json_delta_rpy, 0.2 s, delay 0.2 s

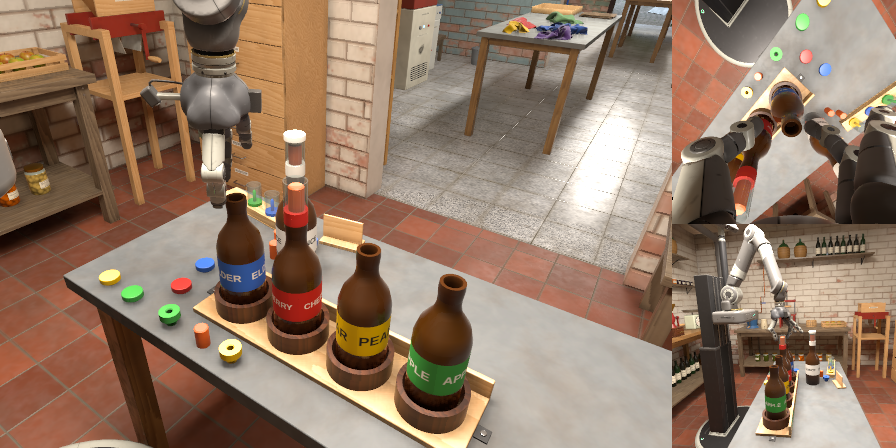R 416 -129 274, 0 7 -100, 74 67 5, 56, tips 0 -40 176, 30 116 165, 0 39 178, -30 125 157. Camera -15 -685 612, 68 51 -52, 61 -79 3

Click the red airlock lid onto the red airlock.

{"arm": {"position": {"x": -4.0, "y": 25.5, "z": -39.9}, "rotation": {"roll": -1.3, "pitch": -1.0, "yaw": 3.9}}}
